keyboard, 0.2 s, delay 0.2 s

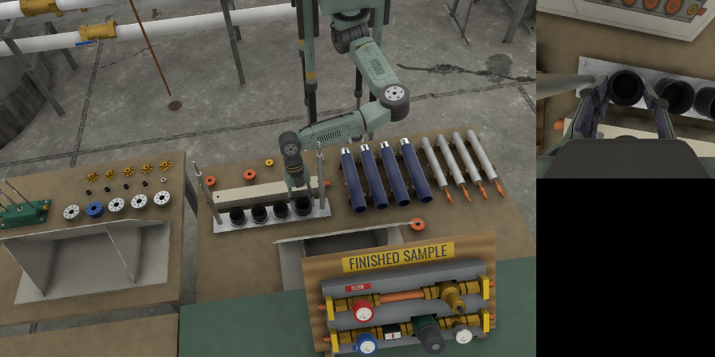R -48 1272 842, 9 95 -31, -96 0 -27, 53. Base. Camera 2007, -11 79 60, 99 13 0

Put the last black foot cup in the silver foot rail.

> x9
